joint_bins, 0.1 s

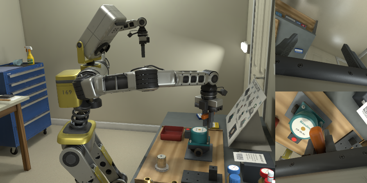R joints 102 30 -110 61 -74 84 -12, 573 -236 169, 0 0 -100, 64 -77 0, 17. L joints 12 132 -1 93 133 -99 2, 311 448 404, 0 0 -100, 0 100 0, 110. Torso joints 400. Base. Camera 288 -1325 615, -1 97 -25, 100 0 -4

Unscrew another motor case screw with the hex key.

126 128 132 126 126 130 86 0 128 128 128 128 128 128 128 255 128 128 128 128
